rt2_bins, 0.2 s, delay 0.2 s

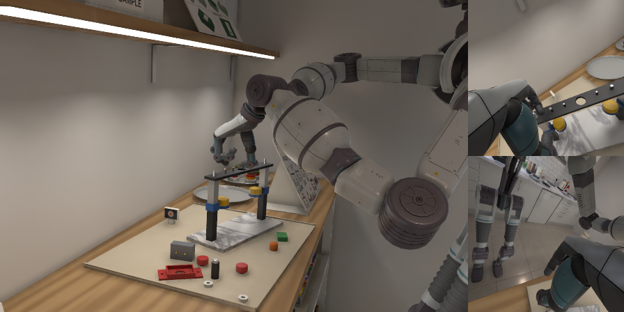R 476 -16 1032, 0 0 -100, -69 72 0, 17, tips 22 32 153, 23 84 154, 9 54 92. L 653 307 1058, -5 -12 -99, -98 20 3, 23, tips 24 -27 133, 25 -87 135, 9 -54 93. Base. Camera 304 1468 1327, 28 -94 -19, -95 -30 5

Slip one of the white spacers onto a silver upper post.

0 128 128 128 128 128 128 219 128 128 128 128 128 128 128 128 128 124 165 126 133 126 140 215 128 129 128 128 130 128 128 128 128 128 128 128
